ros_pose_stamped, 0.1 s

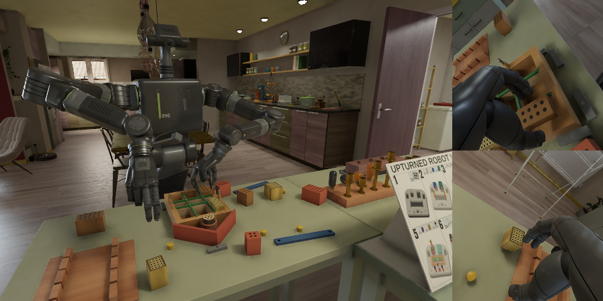R 544 -226 150, 0 -1 -100, 98 -19 0, 66, tips 15 6 125, 24 87 126, 6 87 126, -10 40 66, -21 40 59. L 317 28 81, -1 0 -100, 6 100 0, 56, tips 15 -11 124, 24 -82 126, 7 -82 125, -10 -42 59, -21 -39 54. Base. Camera 1147 -336 462, -84 47 -26, 49 87 -1
right_pose: {position: {x: 0.5445, y: -0.2259, z: 0.1501}, orientation: {x: 0.771, y: 0.637, z: -0.003, w: 0.002}}
right_gripper: {position: 0.0659}
right_thumb: {thumb_x: 0.0147, thumb_y: 0.0062, thumb_z: 0.1247}
right_index: {index_x: 0.0242, index_y: 0.0871, index_z: 0.1259}
right_middle: {middle_x: 0.0063, middle_y: 0.0872, middle_z: 0.1257}
right_ring: {ring_x: -0.0098, ring_y: 0.0399, ring_z: 0.0658}
right_little: {little_x: -0.0212, little_y: 0.0396, little_z: 0.0591}
left_pose: {position: {x: 0.3170, y: 0.0275, z: 0.0810}, orientation: {x: -0.029, y: -1.000, z: 0.001, w: 0.006}}
left_gripper: {position: 0.0560}
left_thumb: {thumb_x: 0.0148, thumb_y: -0.0110, thumb_z: 0.1243}
left_index: {index_x: 0.0242, index_y: -0.0819, index_z: 0.1258}
left_middle: {middle_x: 0.0065, middle_y: -0.0821, middle_z: 0.1253}
left_ring: {ring_x: -0.0098, ring_y: -0.0416, ring_z: 0.0588}
left_little: {little_x: -0.0213, little_y: -0.0394, little_z: 0.0540}
base: {forward: 0.0000, left: 0.0000, turn_left: 0.000}

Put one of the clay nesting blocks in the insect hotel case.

right_pose: {position: {x: 0.5884, y: -0.2358, z: 0.1206}, orientation: {x: 0.739, y: 0.673, z: 0.000, w: 0.004}}
right_gripper: {position: 0.0656}
right_thumb: {thumb_x: 0.0148, thumb_y: 0.0063, thumb_z: 0.1247}
right_index: {index_x: 0.0242, index_y: 0.0873, index_z: 0.1259}
right_middle: {middle_x: 0.0063, middle_y: 0.0875, middle_z: 0.1256}
right_little: {little_x: -0.0218, little_y: 0.0397, little_z: 0.0591}
left_pose: {position: {x: 0.3094, y: 0.0522, z: 0.0910}, orientation: {x: -0.007, y: -1.000, z: 0.001, w: 0.002}}
left_gripper: {position: 0.0758}
left_thumb: {thumb_x: 0.0148, thumb_y: -0.0011, thumb_z: 0.1243}
left_index: {index_x: 0.0234, index_y: -0.0921, index_z: 0.1249}
left_middle: {middle_x: 0.0065, middle_y: -0.0919, middle_z: 0.1253}
left_ring: {ring_x: -0.0098, ring_y: -0.0406, ring_z: 0.0648}
left_little: {little_x: -0.0209, little_y: -0.0391, little_z: 0.0563}
base: {forward: 0.0000, left: 0.0001, turn_left: 0.000}
